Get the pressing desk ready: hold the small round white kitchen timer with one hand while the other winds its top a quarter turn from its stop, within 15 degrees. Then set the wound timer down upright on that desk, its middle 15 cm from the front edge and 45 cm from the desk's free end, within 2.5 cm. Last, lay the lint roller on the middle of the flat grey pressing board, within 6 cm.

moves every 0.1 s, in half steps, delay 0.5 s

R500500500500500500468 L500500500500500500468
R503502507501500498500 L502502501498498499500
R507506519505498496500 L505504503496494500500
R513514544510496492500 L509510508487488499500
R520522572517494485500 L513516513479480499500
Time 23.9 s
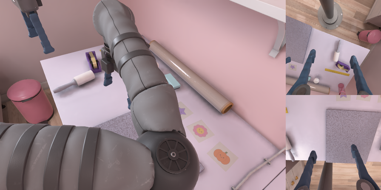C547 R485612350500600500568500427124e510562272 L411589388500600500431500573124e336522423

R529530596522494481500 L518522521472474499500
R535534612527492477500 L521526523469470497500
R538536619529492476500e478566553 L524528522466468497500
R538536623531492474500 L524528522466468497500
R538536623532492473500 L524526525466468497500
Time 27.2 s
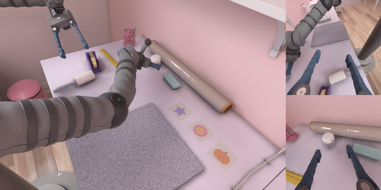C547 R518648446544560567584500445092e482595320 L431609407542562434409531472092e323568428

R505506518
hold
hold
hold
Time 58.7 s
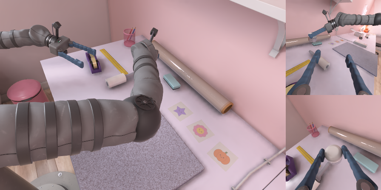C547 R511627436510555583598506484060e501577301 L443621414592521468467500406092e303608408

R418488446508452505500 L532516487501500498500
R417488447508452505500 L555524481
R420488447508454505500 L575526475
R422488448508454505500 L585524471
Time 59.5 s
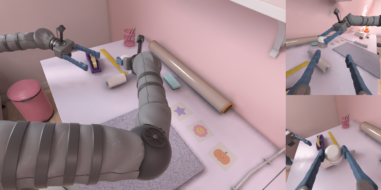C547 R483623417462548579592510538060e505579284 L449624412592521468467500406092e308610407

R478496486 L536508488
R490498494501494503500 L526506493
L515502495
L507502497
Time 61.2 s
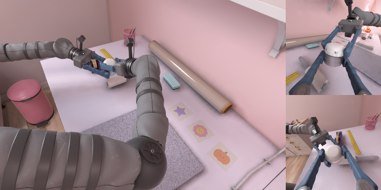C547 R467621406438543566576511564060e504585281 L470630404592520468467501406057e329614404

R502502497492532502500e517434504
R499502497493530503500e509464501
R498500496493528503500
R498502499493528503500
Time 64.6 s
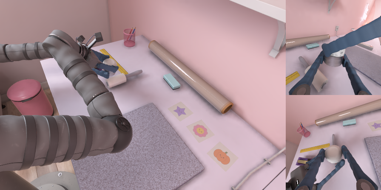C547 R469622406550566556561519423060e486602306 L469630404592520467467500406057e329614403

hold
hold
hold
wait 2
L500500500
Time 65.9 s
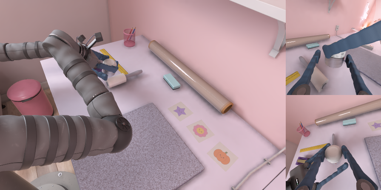C547 R469622406550566556562519423060e486602306 L470630405592521467467500406092e329613404

R485504490498500496500 L400478541511512502500
R464512479497500493500 L410476540517520504500
R437522465496502488500 L427480536523526505500
R416532453495502482500e436560514 L446482532526530504500
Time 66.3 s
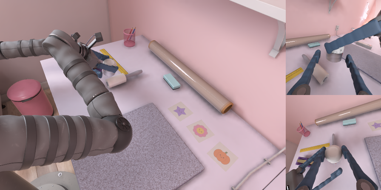C547 R469622406550566556562519423060e486602306 L464629407592521468467500406092e323613405

R402540445492502479500e418574509 L456484529527530506500
R404550446492500479500 L461486527527530506500
R412562451492500483500e411578486 L461486527527530506500
R431572463494500487500e427564477 L461488527526530507500
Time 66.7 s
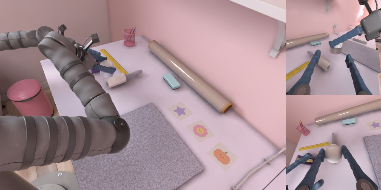C547 R467623404551566555562517423060e484604306 L447625413590524464462505408092e310608409

R451580473496500491500e456540477 L461488527528530508500
R470578483e486516484 L461486527528530508500
R485574490499500497500e505500492 L463486529527530506500
R495562497 L465488525523526505500
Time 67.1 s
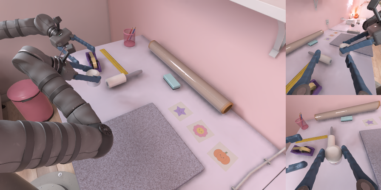C547 R450631395559561552563505423060e472616308 L437622419581534452444520419092e309600414

R498550499 L471492519520522506500
R500536500 L479494515516518505500
R500524500 L486496510512512503500
R498514499 L493496507506508502500
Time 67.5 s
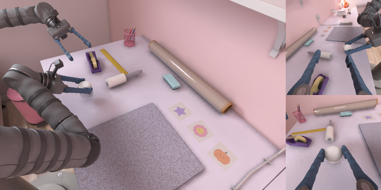C547 R441644390563559551563500422060e463624304 L430619424570546445430529435092e311591420

hold
R499508497
L500500500
hold
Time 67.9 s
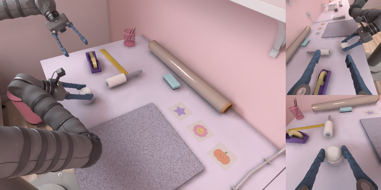C547 R441653390563559551563500422060e464623304 L426618428561554443422534448092e313584423

hold
R500500500500500500500
hold
hold
hold
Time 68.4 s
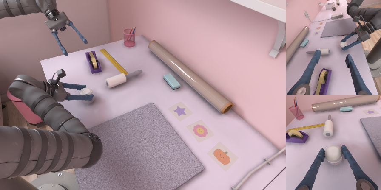C547 R441653390563558551563500422060e464623304 L425618428560556442420535451092e314582424

hold
hold
hold
hold
R500500500500500500522
R498504499
R498508499497500501500
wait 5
R498498499
R496494495
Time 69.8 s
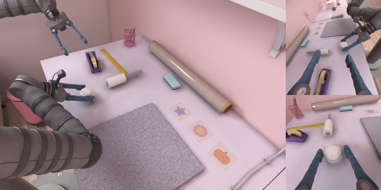C547 R441654390563559551563500422082e464624304 L425618428560556442420535451092e314582424

R489488491
R477478481
R467466474499500502500
R466450476496500510500e441540474
R481440488491500518500e444532488
R514446516486502526500e467512510
R546460543481502533500e497488534
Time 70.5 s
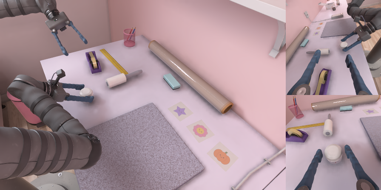C547 R440653389563559551563500422082e463624303 L425618428560556442420535451092e314582424

R566470564478502538500e517472548
R574476571479502541500e526462557
R575476572479500541500e528454560
R577478573480502539500e531446563
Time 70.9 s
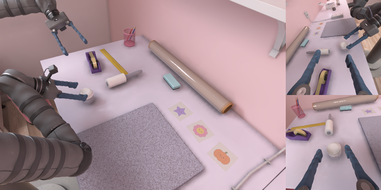C547 R435646385559564549563501423082e455630300 L425618428560556442420535451092e314582424

R575476572480500539500
R575476572480502539500
R578476571479502541500
R578480571480502542500
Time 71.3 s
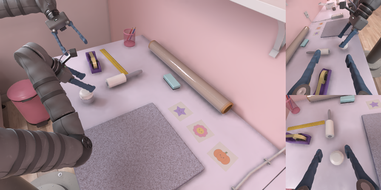C547 R444640394544581539562505421082e456627307 L425618428560556442420535451092e314582424

R577494568481500540500
R571514560482500536500
R556544538489500524500
R537562516494502513500
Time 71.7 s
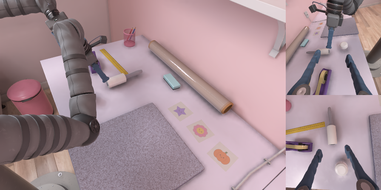C547 R458636407523594527559509420082e461616319 L425618428560556442420535451092e314582424

R521560501
R511544498
R505524496
hold
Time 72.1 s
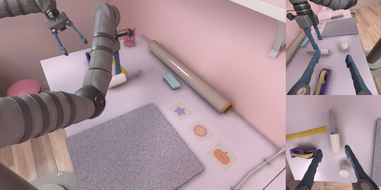C547 R471634419498599514556513418082e464600333 L425618428560556442420535451092e314582424

hold
hold
R500502500
R499510502
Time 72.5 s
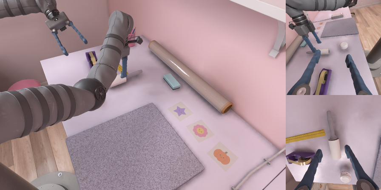C547 R476644422492599511555514417082e464597335 L425618428560556442420535451092e314582424

R499522502
R498542503
R498556503
R497560505
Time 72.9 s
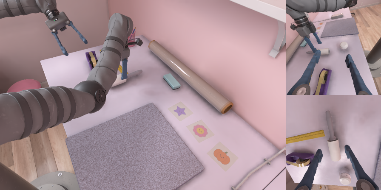C547 R476645421492599511555514417082e464598334 L425618428560556442420535451092e314582424

R498556503
R498546503
R499536502
R499526502
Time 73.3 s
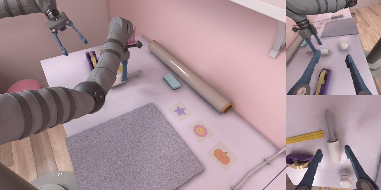C547 R476649422492599511555514417082e464599334 L425618428560556442420535451092e314582424

R499516502
hold
hold
hold
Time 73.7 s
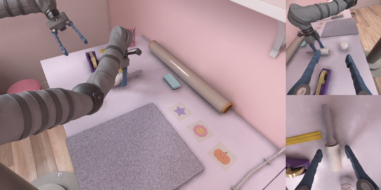C547 R475659422492599511555513417082e462601334 L425618428560556442420535451092e314582424

R500500500500500500460
R500502500500500500460
R500500500500500500460
hold
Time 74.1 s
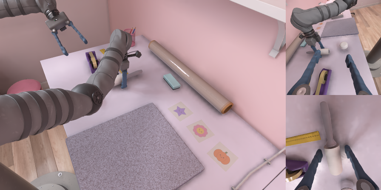C547 R475662422492599511555514417082e462601334 L425618428560556442420535451092e314582424

R500500500500500500460
R500500500500500500474
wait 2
R500498500
R500488500
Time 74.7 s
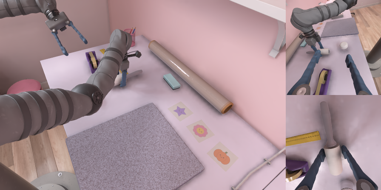C547 R475662422492599511555514417047e462601334 L425618428560556442420535451092e314582424

R500472500
R501442498
R500416493
R504396474
R508396450
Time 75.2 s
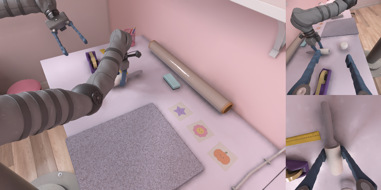C547 R475662422492599511555514417047e462601334 L425618428560556442420535451092e314582424

R516418420496500500500e540520452
R518444398494500498500e572514425
R520472380e602500396
R520488373493500500500e617482380
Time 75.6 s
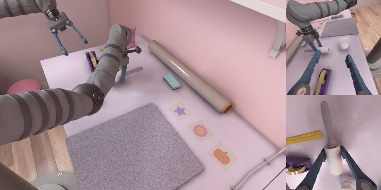C547 R475654422493599512555514417047e463601333 L425618428560556442420535451092e314582424

R518500367492500502500e602480377
R518502367492500502500e581484381
R518502367493500500500e562490383
R520500368493500500500e553488384
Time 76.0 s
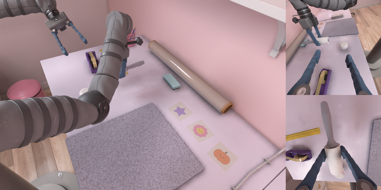C547 R476639413494599512555514417047e469604326 L425618428560556442420535451092e314582424

R519500370493500500500e545484384
R519500370493500500500e539480383
R519500370494500498500e531478380
R520500368494500498500e525474376
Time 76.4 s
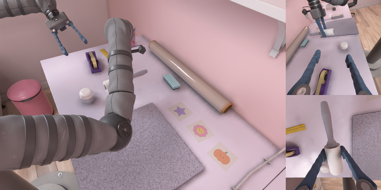C547 R480636388496599509555510417047e487602304 L425618428560556442420535451092e314582424

R520500368494500498500e517470376
R520502368494500498500e511466374
R521504371494500498500e502462373
R520510373494500498500e495460374
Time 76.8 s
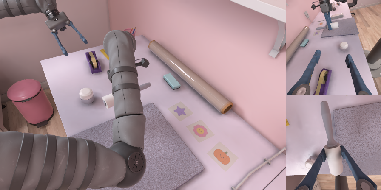C547 R484636366497600507555507417047e495600283 L425618428560556442420535451092e314582424

R518524383494500498500e485466382
R514542400494500498500
R511560427
R510570452
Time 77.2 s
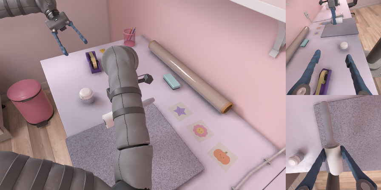C547 R487636343498600504555504417047e499596261 L425618428560556442420535451092e314582424

R504570474e468536472
R502564489e469544490
R500552496e473540497
R501542498
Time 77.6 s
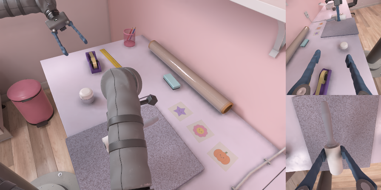C547 R491640322500600501555501416047e496590239 L425618428560556442420535451092e314582424

R500528500
R500518500
hold
R500504500
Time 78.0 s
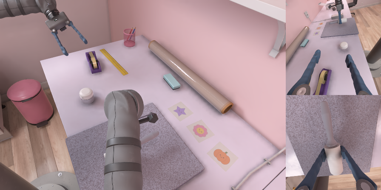C547 R492652316499600500555501416047e491595233 L425618428560556442420535451092e314582424

hold
hold
R500502500500500500535
hold
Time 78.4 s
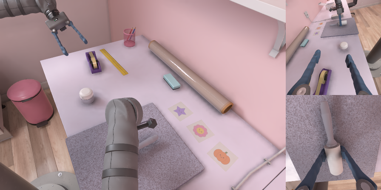C547 R492658316500600500555500416047e488599232 L425618428560556442420535451092e314582424

hold
hold
hold
hold
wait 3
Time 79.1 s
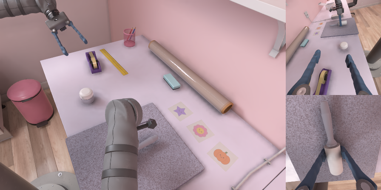C547 R492659316500600500555500416054e488599232 L425618428560556442420535451092e314582424

R500498500
R500494500
R500490500
R500478500
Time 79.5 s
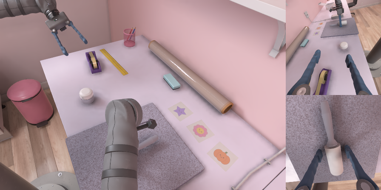C547 R492659316500600500555500416082e488600232 L425618428560556442420535451092e314582424

R500462500
R500440500e527460503
R500420500e533448504
R500412500e536440506
